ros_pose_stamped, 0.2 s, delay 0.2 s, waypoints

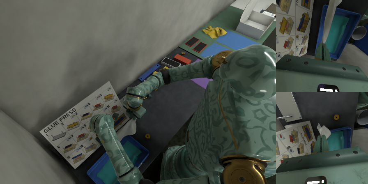R 436 -48 190, 5 -3 -100, -86 50 -6, 2. L 529 110 189, 3 -3 -100, -87 50 -4, 2. Base. Camera 328 375 992, 12 -59 -80, -98 -20 0
right_pose: {position: {x: 0.4363, y: -0.0484, z: 0.1901}, orientation: {x: -0.499, y: 0.866, z: -0.026, w: 0.012}}
right_gripper: {position: 0.0024}
left_pose: {position: {x: 0.5292, y: 0.1096, z: 0.1893}, orientation: {x: -0.500, y: 0.866, z: -0.019, w: 0.006}}
left_gripper: {position: 0.0021}
base: {forward: 0.0000, left: 0.0000, turn_left: 0.000}

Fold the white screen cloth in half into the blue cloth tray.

right_pose: {position: {x: 0.4622, y: -0.0052, z: 0.1870}, orientation: {x: -0.476, y: 0.880, z: -0.003, w: 0.001}}
right_gripper: {position: 0.0047}
left_pose: {position: {x: 0.5536, y: 0.1543, z: 0.1865}, orientation: {x: -0.478, y: 0.878, z: -0.002, w: 0.003}}
left_gripper: {position: 0.0000}
base: {forward: 0.0000, left: 0.0001, turn_left: 0.000}
